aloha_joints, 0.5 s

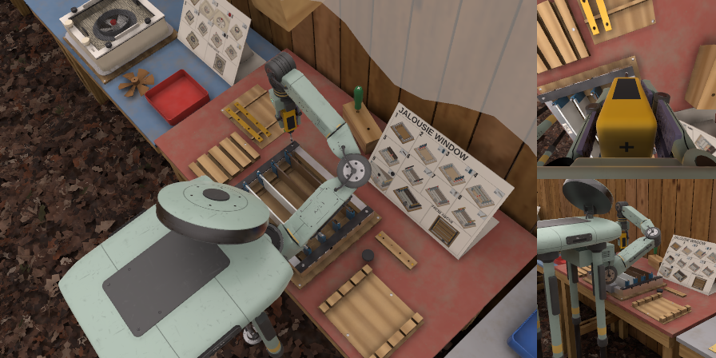R joints 11 112 -65 92 -65 112 18, 580 299 209, 1 1 -100, 96 -29 1, 41. Torso joints 585. Base. Camera 0 -564 1520, 25 47 -85, 77 -63 -12
[0.190, 1.962, -1.132, 1.608, -1.142, 1.952, 0.318, 0.34, 0.585, 0.000, 0.000, 0.000]

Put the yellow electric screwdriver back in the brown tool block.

[0.209, 2.000, -1.137, 1.462, -1.147, 2.014, 0.165, 0.26, 0.586, 0.000, 0.000, 0.000]
